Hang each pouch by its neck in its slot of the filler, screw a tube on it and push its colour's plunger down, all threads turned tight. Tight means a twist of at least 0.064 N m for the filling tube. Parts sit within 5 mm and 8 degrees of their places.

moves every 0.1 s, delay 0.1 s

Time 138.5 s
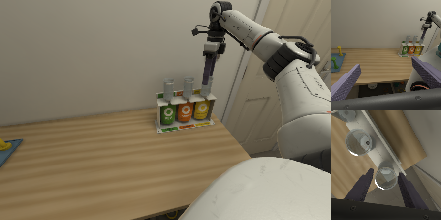C536 R552567400500600500533500594062e579526335 L437512200502534594597475507128e441560111 E457536

R500500500500448500500
R500500500500448500500
R500500500500448500500
R500500500500448500500
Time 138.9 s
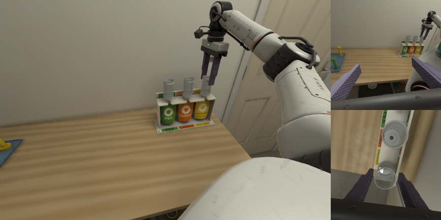C536 R552567400500600500456500590062e580527335 L437512200502534594597475507128e441560111 E457536

R500499500500452500500e500496499
R500495500500468500500
R499488500500484500500
R497481500500489500500
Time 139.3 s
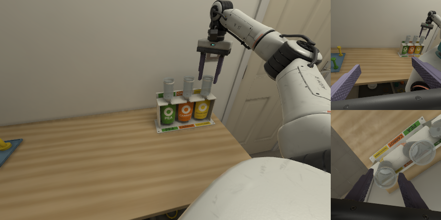C536 R552565400500600500414500551062e579524335 L437512200502534594597475507128e441560111 E457536

R493477499500487500500
R483481496500484499500
R474489494500482499500
R468496493500481500500
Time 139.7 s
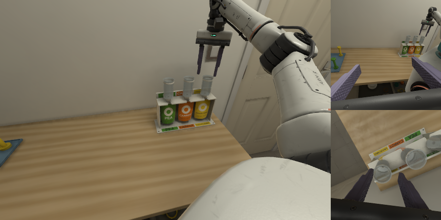C536 R547557399500600500405500531062e573520336 L437512200502534594597476507128e441560111 E457536

R465500492500481500500
R468503493500482500500
R473508494500483500500
R483515496500484500500
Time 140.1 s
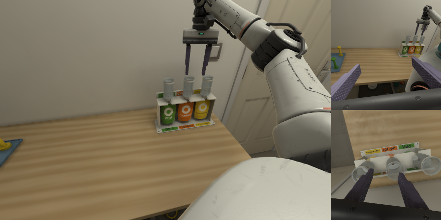C536 R533557396500600500400500503062e569520338 L437512200502534594597475507128e441560111 E457536

R492519498499486501500
R498517500499490501500
R499512500500494500500
R500506500
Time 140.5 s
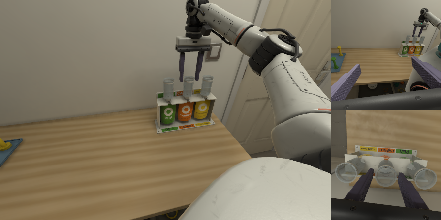C536 R529564395500600500401500484062e570523338 L437512200502534594597476507128e441560111 E457536

hold
R500500500500500500500
hold
hold
R500499500
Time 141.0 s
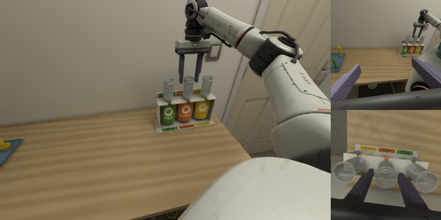C536 R529565395500600500402500482062e570524338 L437512200502534594597475507128e441560111 E457536

R501499500500500500496
hold
hold
hold
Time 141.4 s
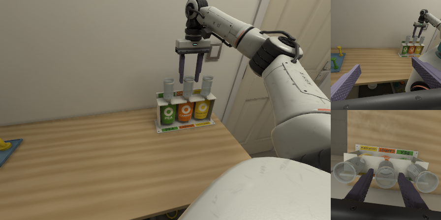C536 R529565395500600500402500482062e570524338 L437512200502534594597475507128e441560111 E457536

hold
R500500500500500500496
hold
R500500500500500500496
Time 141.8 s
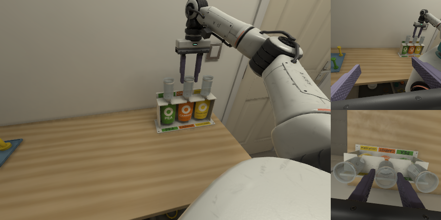C536 R529565395500600500402500482054e570524338 L437512200502534594597475507128e441560111 E457536

hold
R500500500500500500496
hold
R500500500500500500496
R500500500500504500500
R500501500500522501500
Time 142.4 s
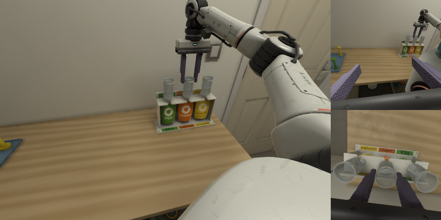C536 R529565395500600500401500485050e570524338 L437512200502534594597475507128e441560111 E457536

R500501500500542501500
R500501500500551500500
R499502500500552500500
R499502500500553500500e501498499
